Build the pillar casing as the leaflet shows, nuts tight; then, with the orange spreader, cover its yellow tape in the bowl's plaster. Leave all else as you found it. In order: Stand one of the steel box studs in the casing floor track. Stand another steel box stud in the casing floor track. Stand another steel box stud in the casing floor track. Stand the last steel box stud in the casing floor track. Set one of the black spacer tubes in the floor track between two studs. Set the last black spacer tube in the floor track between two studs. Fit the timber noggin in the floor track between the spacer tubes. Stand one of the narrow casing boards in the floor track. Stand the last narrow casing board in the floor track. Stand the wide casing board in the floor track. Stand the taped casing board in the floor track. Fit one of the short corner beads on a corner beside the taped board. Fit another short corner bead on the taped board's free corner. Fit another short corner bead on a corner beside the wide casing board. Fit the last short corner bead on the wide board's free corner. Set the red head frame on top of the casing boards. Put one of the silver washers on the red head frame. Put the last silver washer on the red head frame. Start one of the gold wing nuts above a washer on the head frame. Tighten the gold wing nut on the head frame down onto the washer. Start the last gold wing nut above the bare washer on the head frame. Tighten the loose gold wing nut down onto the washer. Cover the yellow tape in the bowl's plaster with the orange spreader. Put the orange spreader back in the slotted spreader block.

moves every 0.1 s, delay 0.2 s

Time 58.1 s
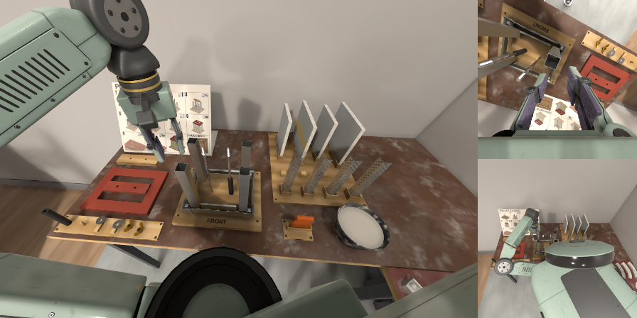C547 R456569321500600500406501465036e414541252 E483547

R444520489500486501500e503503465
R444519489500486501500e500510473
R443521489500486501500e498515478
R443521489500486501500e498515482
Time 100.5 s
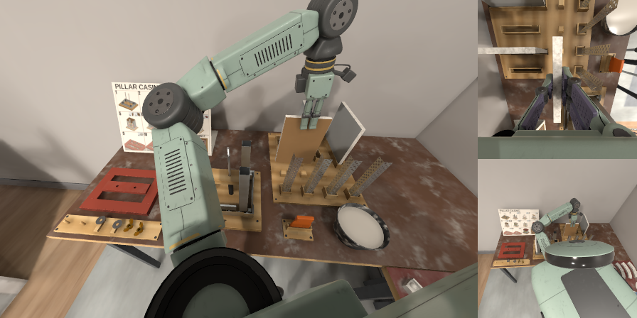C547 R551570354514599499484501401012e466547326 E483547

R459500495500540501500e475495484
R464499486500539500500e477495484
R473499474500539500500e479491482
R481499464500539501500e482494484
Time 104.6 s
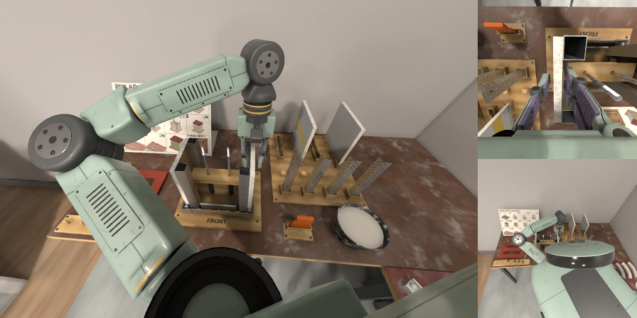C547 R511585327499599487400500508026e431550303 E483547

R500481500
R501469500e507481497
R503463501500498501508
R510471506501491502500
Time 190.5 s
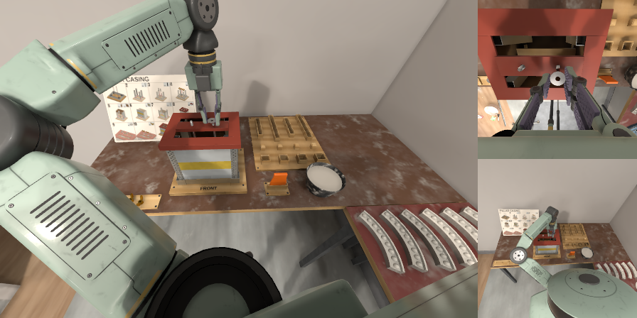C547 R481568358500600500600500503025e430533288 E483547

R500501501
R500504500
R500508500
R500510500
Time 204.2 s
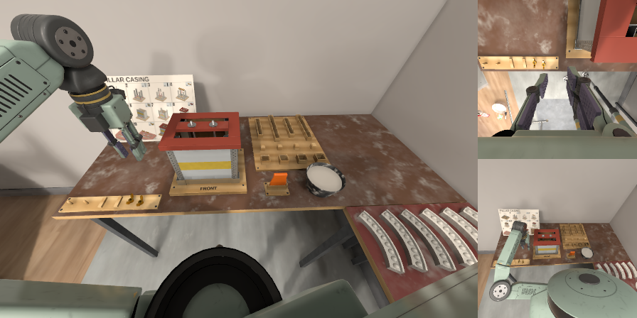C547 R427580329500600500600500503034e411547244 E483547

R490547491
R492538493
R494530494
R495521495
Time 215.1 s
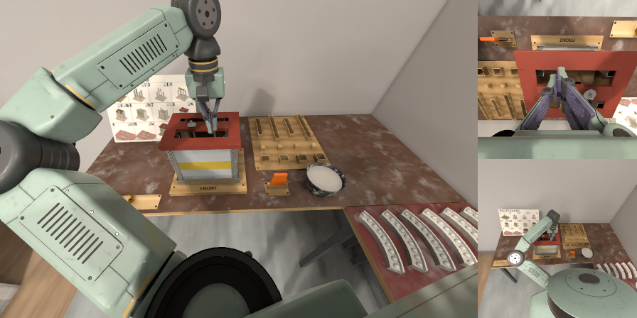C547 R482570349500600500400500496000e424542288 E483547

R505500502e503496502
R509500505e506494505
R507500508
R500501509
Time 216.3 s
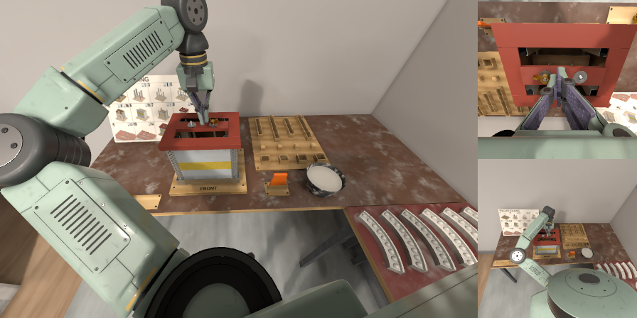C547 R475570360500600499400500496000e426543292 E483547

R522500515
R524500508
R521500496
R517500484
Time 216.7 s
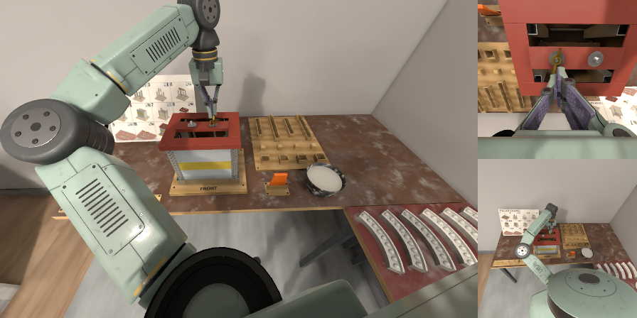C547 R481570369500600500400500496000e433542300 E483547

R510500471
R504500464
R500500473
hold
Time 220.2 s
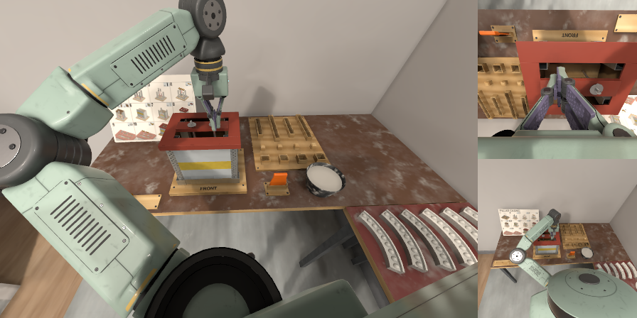C547 R483570353500600501400500497000e426543292 E483547

R486500525
R496501528
R508501526
R516500523
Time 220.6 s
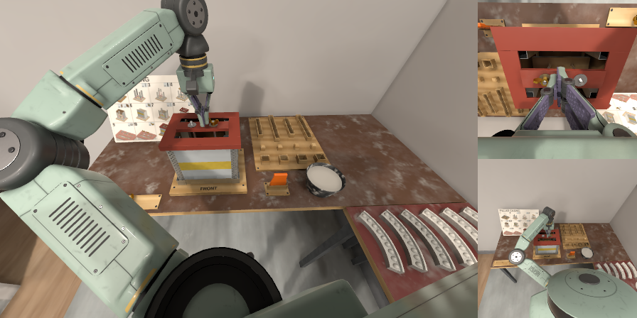C547 R475570359500600500400500496000e426544292 E483547

R522500516
R524500508
R521500496
R516500485
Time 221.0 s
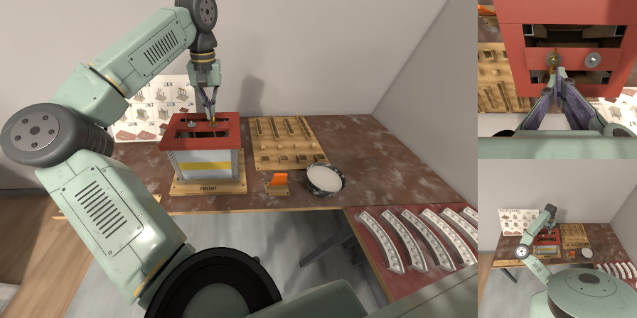C547 R479571369500600500400500496000e433543301 E483547

R510500471
R504500462
R496500465
R488500477
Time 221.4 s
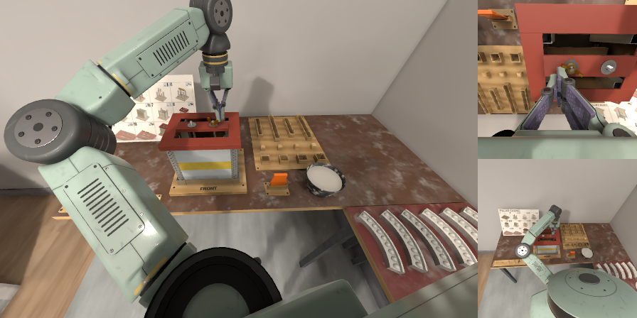C547 R487571364500600500400500497000e432542300 E483547

R481501490
R477500500
R476500509
R478501518
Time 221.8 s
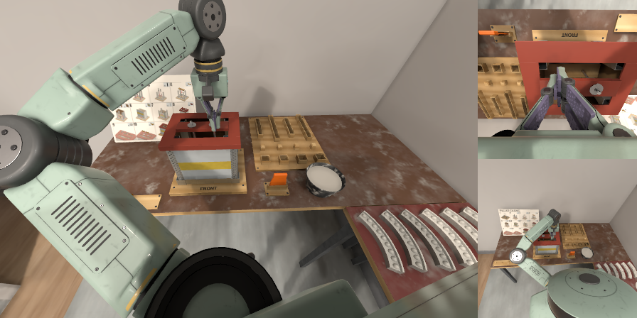C547 R483571353500600501400500497000e426544292 E483547

R486501525
R495500527
R500500518
hold
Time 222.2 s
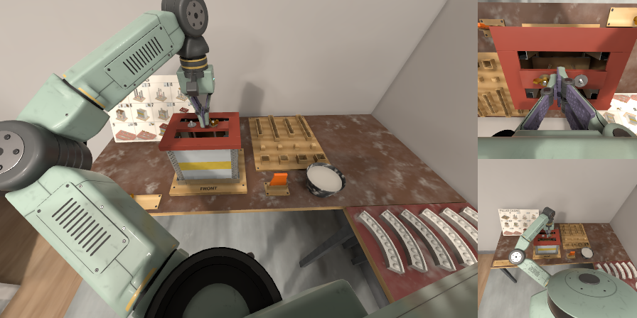C547 R475571360501600500400501496000e426545293 E483547

hold
hold
hold
R500494500500497500500
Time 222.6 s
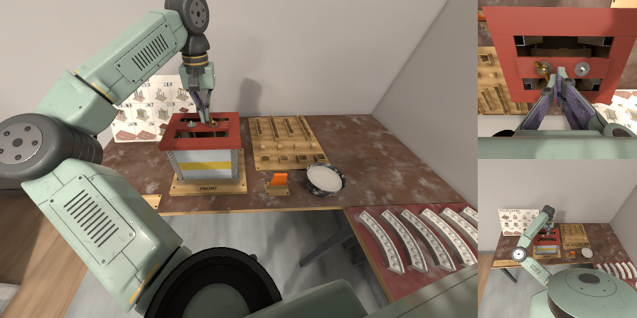C547 R475571365500600500400500496000e428545296 E483547

R501489500500490500540
R502489499500474500540e505484494
R502494498500459500540
R502497498500451500539
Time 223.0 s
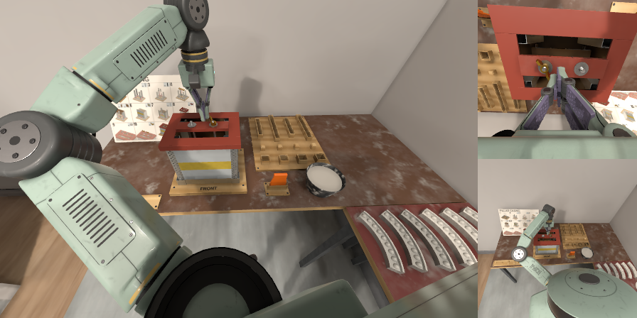C547 R475569364500600500401500490000e429543296 E483547

R503498499500449500500
R504499499500448500500
R503500498501448500500e502491495
R502500498501448500500
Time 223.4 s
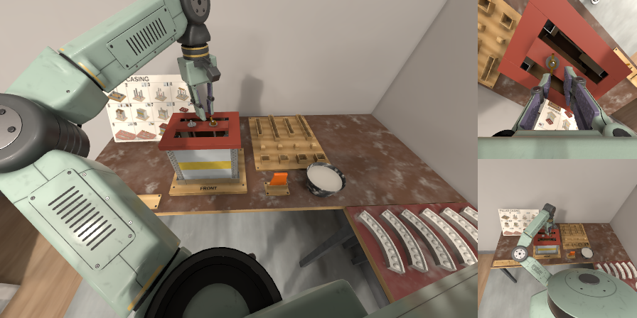C547 R476566364500600500429500429028e431535292 E483547

R502500499500447499500e500499499
R503500499500447499500e499503502
R503501499500447500500e499503502
R503500498500446500500e499503502
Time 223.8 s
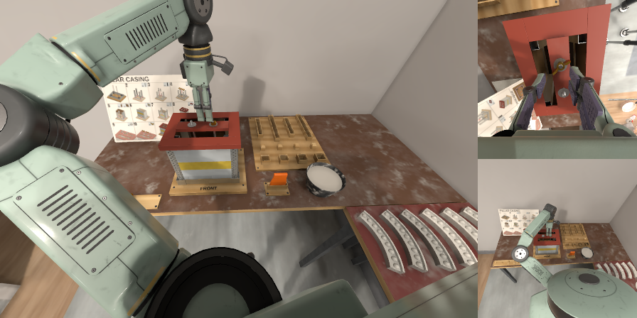C547 R477566363500600500500500400042e431532290 E483547

R503499498500448500500e500500500
R503500498500448500500e501499500
R503500498500447500500e501498499
R503501499500447500500e499502501
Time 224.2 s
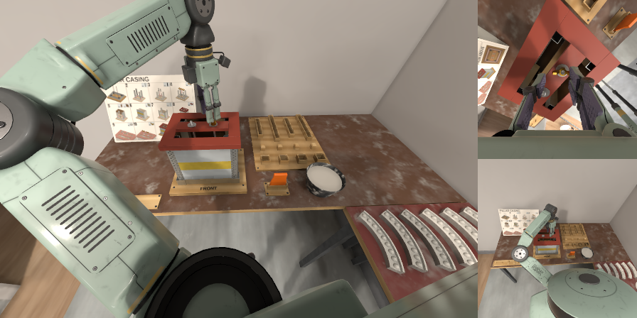C547 R478567362500600500570500429042e431533291 E483547

R503501499500447500500e500498499
R503502498500449500500e499501500
R503503498500453500500e500501499
R502506499500464500500e498505501
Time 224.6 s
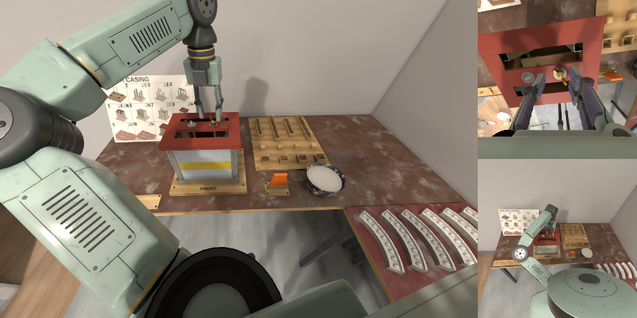C547 R480567362500600500600500500042e431533290 E483547

R501509500500477500500e496509503
R500511500500488500500e495510503
R500511500500496500460
R500507500500500500460
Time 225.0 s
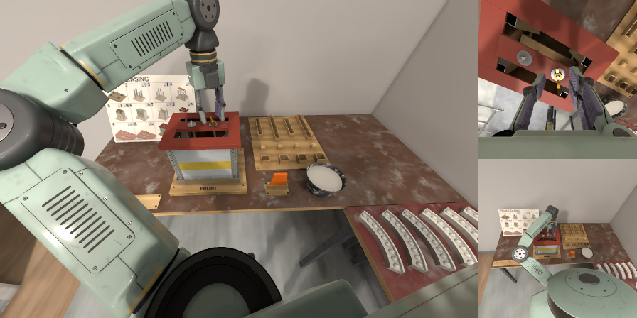C547 R480569361500600500586500551042e430534291 E483547

R500502500500500500460
R500500500500500500462
hold
hold
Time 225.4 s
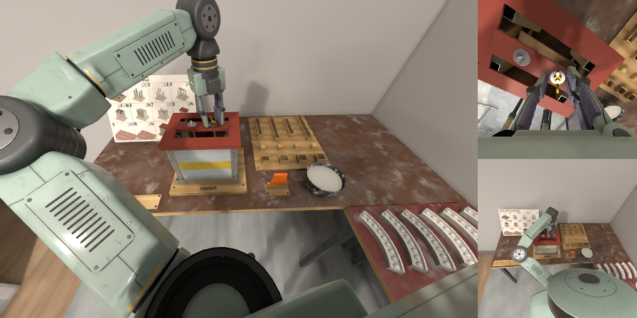C547 R481572361500600500584500555030e429536291 E483547

hold
hold
hold
hold
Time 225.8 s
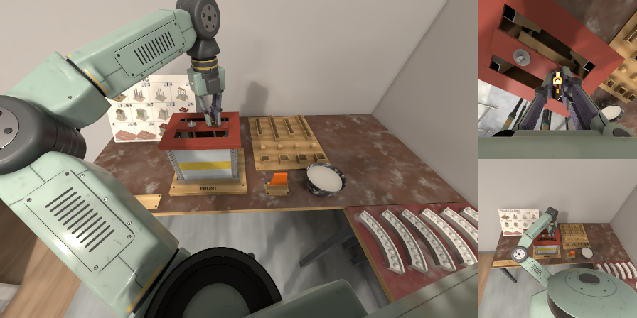C547 R481572361500600500584500555014e429536291 E483547

hold
hold
R500500500500517500500
R500500500500533500500
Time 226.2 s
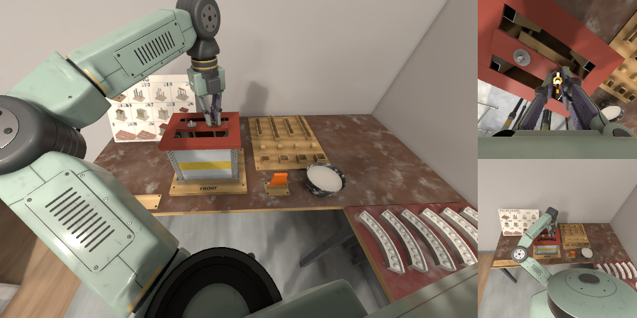C547 R481572361500600500584500555013e429536291 E483547

R500500500500539500500
R500500500500540500500
R500500499500539500500
R500500499500540500500e499507504
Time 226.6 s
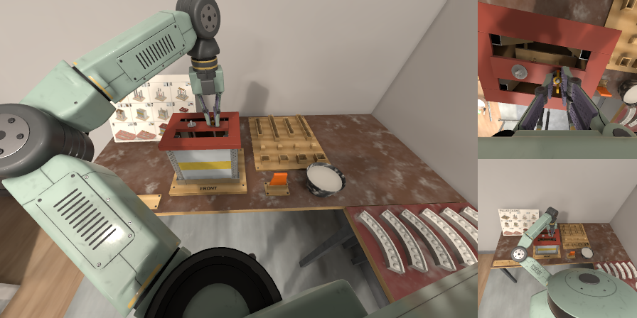C547 R481572361500600500599500512013e429540293 E483547

R500500499500540500500e500500500
R500500500500541500500
R499500500500540500500e500499499
R499500500500540500500e500497498
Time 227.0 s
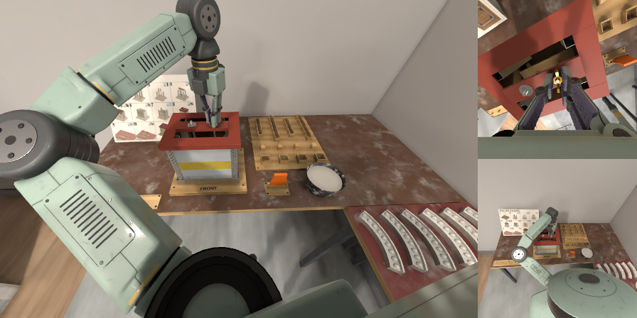C547 R481572361500600501589500454013e428543295 E483547

R499500500500539501500
R500500500500540501500e501498500
R500500500499540500500
R499500500499541500500e500502502
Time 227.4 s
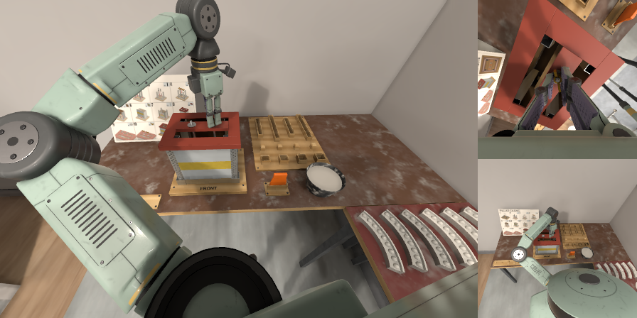C547 R481572361500600501549501413013e428544295 E483547

R499500500499542500500e500497498
R499500500500539500500
R499500500500531500500
R499500500499521500500
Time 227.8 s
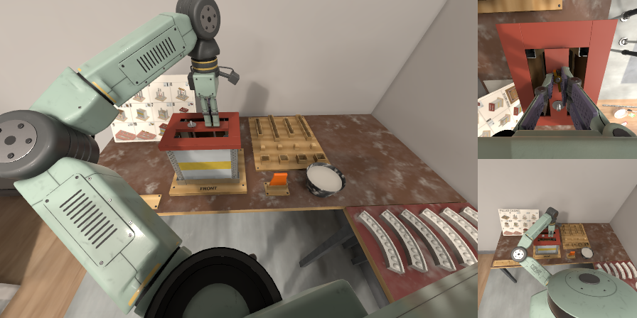C547 R481573361500600501493501400013e428543295 E483547

R499500500499516500500e501499501
R500500500500498500500e500499500
hold
hold
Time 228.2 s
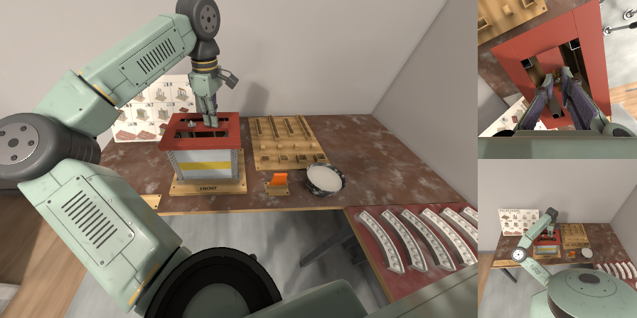C547 R481573361500600502467502406013e428545295 E483547

hold
hold
R500500500500499500529
hold
hold
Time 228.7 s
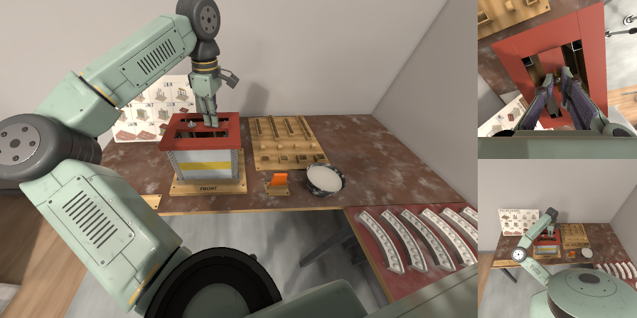C547 R481573361500600502473501404013e428545296 E483547

hold
hold
hold
R500499500
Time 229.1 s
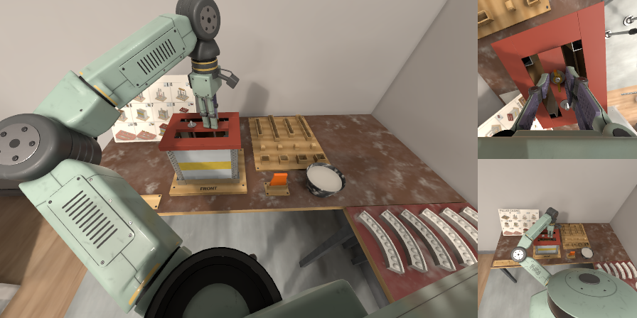C547 R481573361500600502474502404033e428545295 E483547

R500491500
R499482500
R498474499500499500500
R495473497500496500492
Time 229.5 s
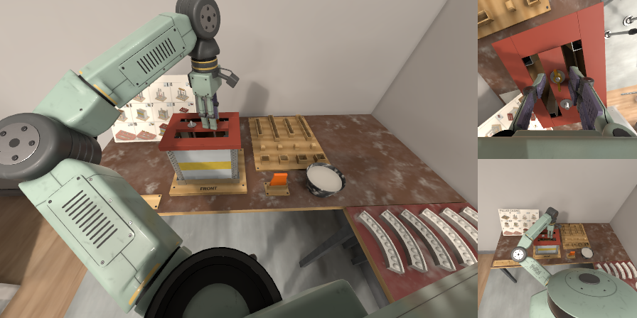C547 R481571361500600502474501404042e428544295 E483547

R487481492500490500500
R476493487500482500500
R463503480499473500500
R453508474499466500500
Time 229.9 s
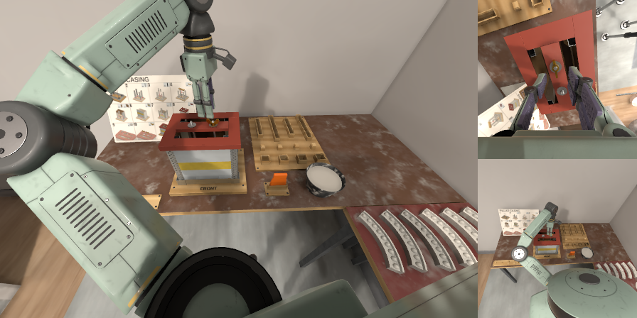C547 R478561360500600502481502402036e429539293 E483547

R449509472500463499500
R448510471500461499500
R449509472499462500500
R449509472499462500500
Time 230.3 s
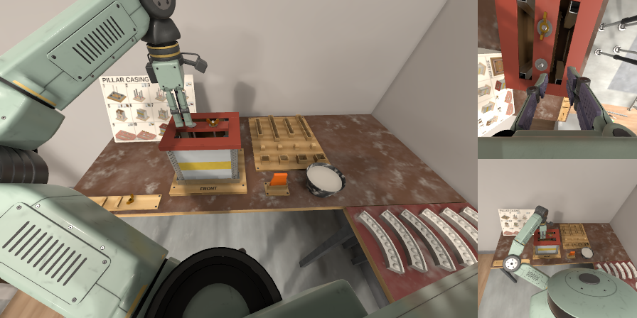C547 R459564350500600501528501404034e420539276 E483547

R451510473499464500500
R452513473499465500500
R461521478499471500500
R469531483499477500500
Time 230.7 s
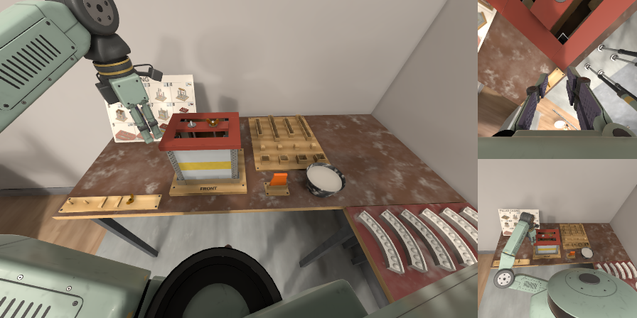C547 R440567339500600501570501429034e414540256 E483547

R472543485499480501500
R474550486500481501500
R476552487500482500500
R478549487500484500500
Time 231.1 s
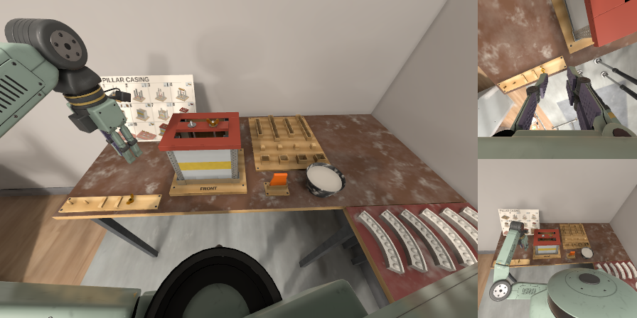C547 R424578330501600500593500463034e412545244 E483547

R481543489500486500500
R483537491500488501500
R487528493500490501500
R490521494500492500500
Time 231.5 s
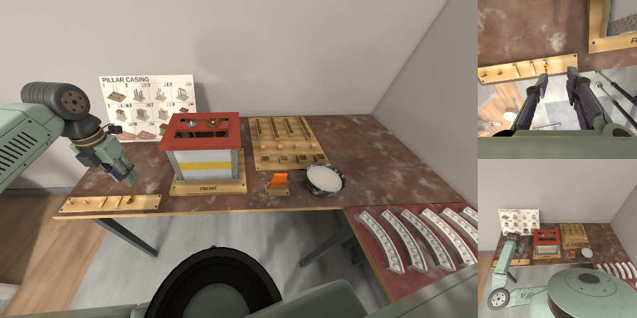C547 R413602324500600500600500491034e409555235 E483547

R493515496500495500500
R495509497500497500500
hold
R500501500
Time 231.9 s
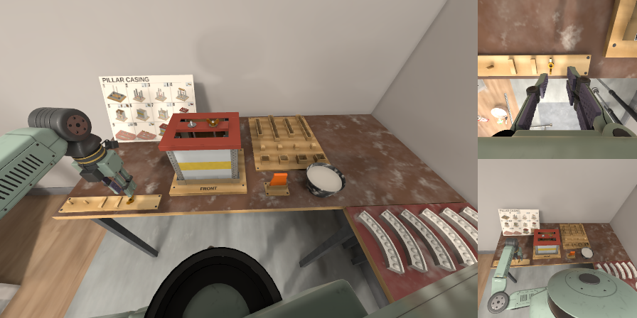C547 R408611322500600499600500502034e409559232 E483547

hold
hold
hold
R496506501500502500488
R493513503501503500500
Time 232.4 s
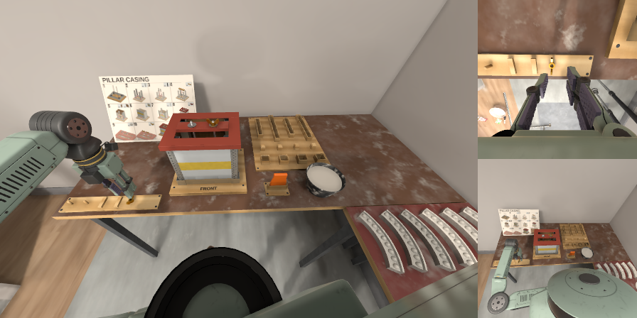C547 R408613321500600499600500504034e409559231 E483547

R492522503501503500500
R493527503500503501500
R495527502
R498521501500501500500
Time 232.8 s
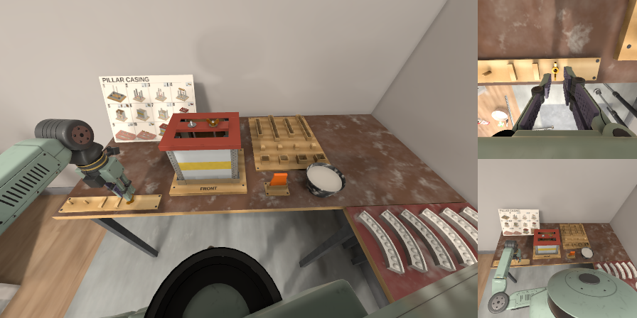C547 R405620322500600500600500500022e408563232 E483547

R500514500
R500508500
R500504500
hold
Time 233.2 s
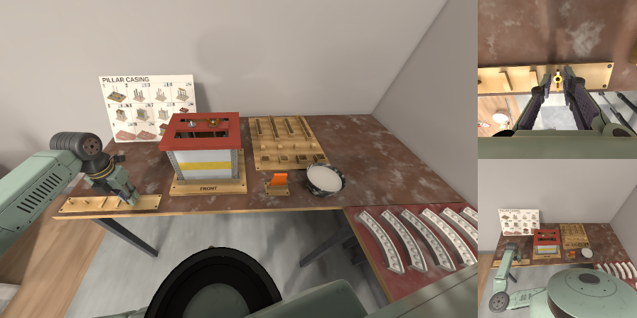C547 R404628323500600500600500499022e407567232 E483547

hold
R500500499500500500487
hold
hold
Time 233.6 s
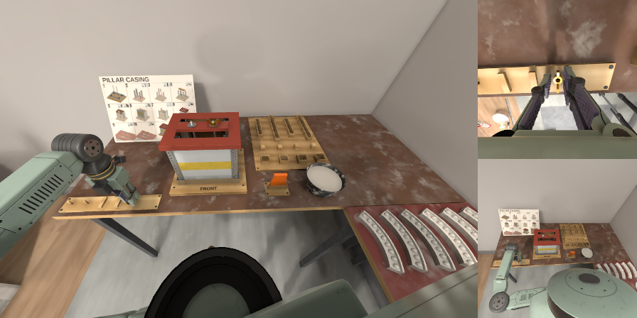C547 R404629323500600500600500499022e407568232 E483547

hold
hold
R500500500500500500495
hold
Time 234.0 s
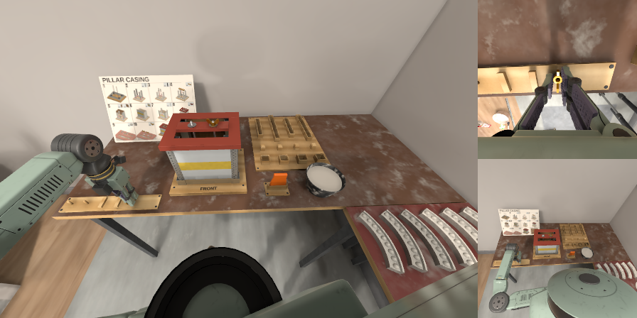C547 R404629323500600500600500499013e407568232 E483547

hold
R500491500
R501481501
R503468502
R508459504500501500500
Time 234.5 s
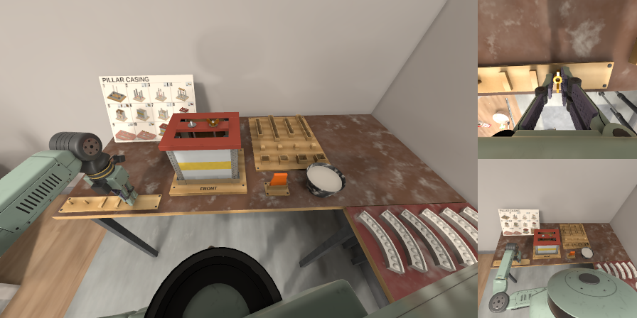C547 R404626323500600500600500499013e407567232 E483547

R515455509500503500500
R522457513500504500500
R526457515500504500500
R526457514500504500500
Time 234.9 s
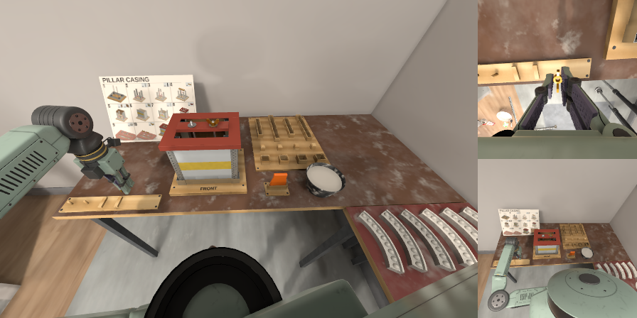C547 R409609325500600501600500496013e408559234 E483547

R526456514500504500500
R527456515499504499500
R527457515499504499500
R525460514500504500500
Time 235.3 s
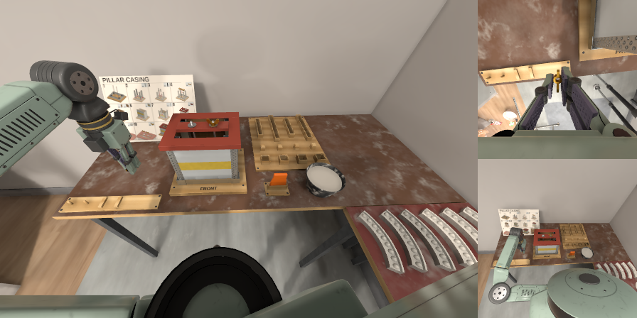C547 R420590331499600501599501490013e411549242 E483547

R521466512500503500500
R519474510500502500500
R523484513500503500500
R529492517500505500500
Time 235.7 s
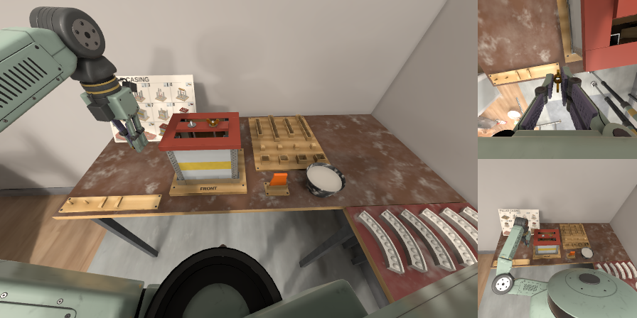C547 R431574337500600500599500485013e414539251 E483547

R536495521500506500500
R540494522500506500500
R540494521501506500500
R533495518501505499500
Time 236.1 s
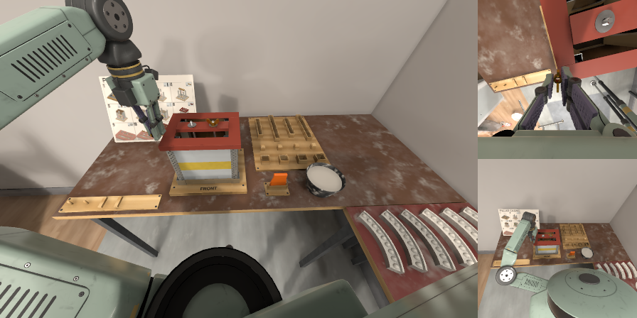C547 R444570345499600500597501478013e418535260 E483547

R526496515500504499500
R521497512500503500500
R514499508501502500500e504502512
R508499504e500506509
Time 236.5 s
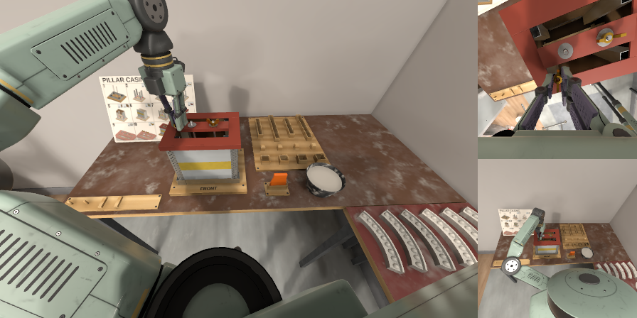C547 R458568352500600500596500471013e422532272 E483547

R503500502500501499500
hold
hold
hold
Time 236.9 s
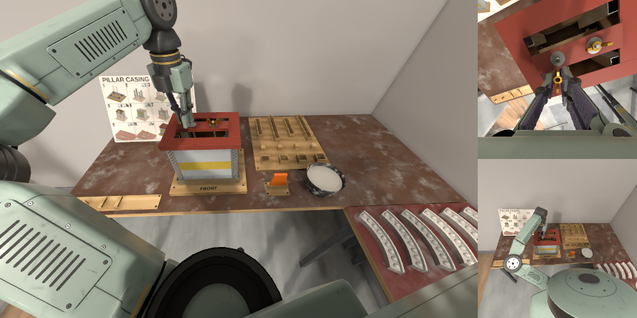C547 R461567354500600500595500469013e423533276 E483547

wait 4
R502500505
R504501510
R505501514
R504501514
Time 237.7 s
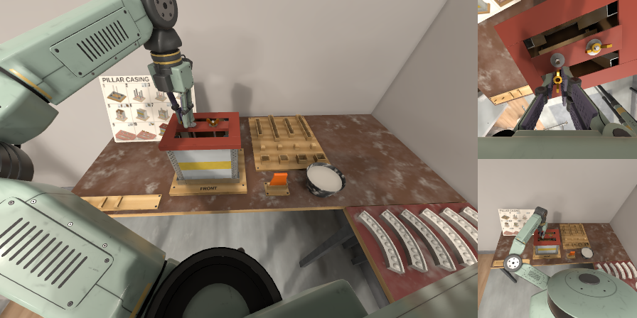C547 R461567355500600500595500469013e423533277 E483547

R503501511
R502500507
R501500503
hold
